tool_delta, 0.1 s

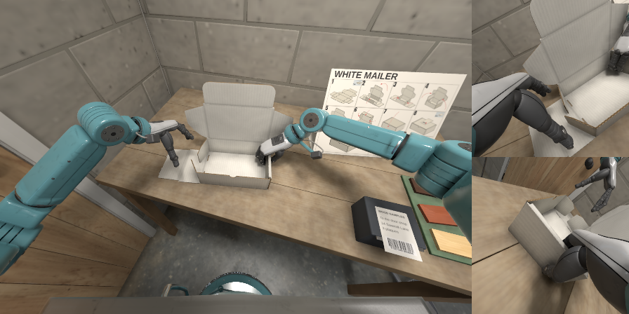R 118 501 374, 0 100 8, -100 0 -1, 2, tips 14 40 123, 17 58 125, 2 57 125. L -167 400 352, 31 95 -4, -20 2 -98, 96, tips 15 10 124, 21 -102 125, 4 -104 126. Base. Head 0 52. Camera 521, 0 78 62, 100 0 0

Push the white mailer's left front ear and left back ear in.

R500500501500500500498t506534481i503478490m502487494 L483499497503503484500t500502499i500496499m500500500 B500500500 E501500
